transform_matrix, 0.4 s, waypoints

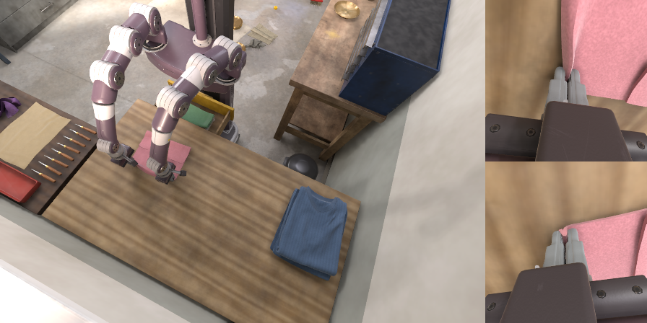R 555 -94 815, -6 -1 -100, -100 -5 6, 7. L 539 125 815, -4 -1 -100, -99 -12 4, 6. Base. Camera 705 518 1884, -35 -10 -93, -43 90 7
right matrix: 0.053 -0.997 -0.057 0.555 -0.999 -0.053 -0.007 -0.094 0.004 0.057 -0.998 0.815; gripper: 0.007
left matrix: 0.121 -0.992 -0.038 0.539 -0.993 -0.121 -0.005 0.125 0.001 0.038 -0.999 0.815; gripper: 0.006
base: 0.000 0.000 0.000

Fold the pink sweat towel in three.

right matrix: 0.053 -0.997 -0.059 0.552 -0.999 -0.053 -0.007 -0.094 0.004 0.060 -0.998 0.812; gripper: 0.004
left matrix: 0.121 -0.992 -0.046 0.534 -0.993 -0.121 -0.010 0.125 0.005 0.046 -0.999 0.811; gripper: 0.003
